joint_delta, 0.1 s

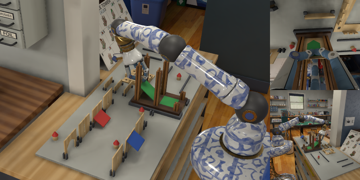R joints -3 60 -44 56 23 96 90, 543 -170 111, -42 -3 -91, -47 -85 24, 2, tips 0 -8 144, 7 0 144, -11 6 147. Torso joints 529. Base. Camera 36 1105 991, 32 -76 -57, -91 -41 4

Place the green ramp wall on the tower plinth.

R500501500500499502500519t500489502i510510502m493503500 B500500500
